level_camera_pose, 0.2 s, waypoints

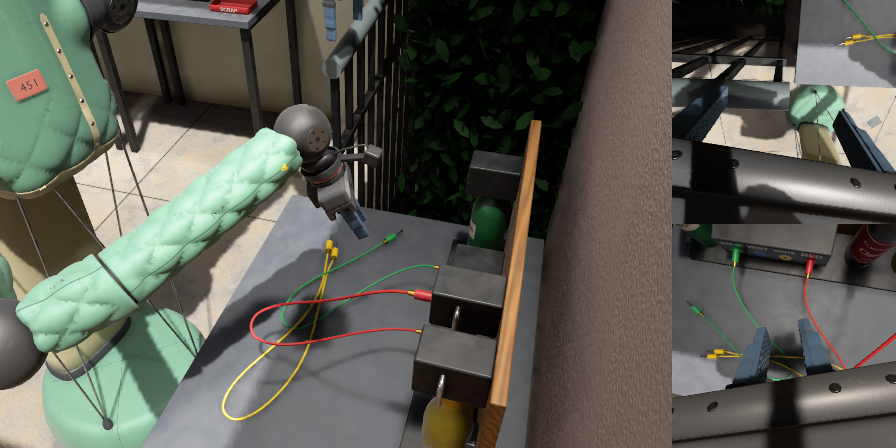R 20 684 783, 41 91 3, 7 0 -100, 30. L 4 532 1267, 0 100 0, -48 0 -88, 110. Base. Camera 993, -2 66 75, 100 3 0
R505671446541591503507500400030 L501633567500600500452500412110 B500500500

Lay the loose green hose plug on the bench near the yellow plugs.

R514694486538591516540499409030 L500633566500600500452500412110
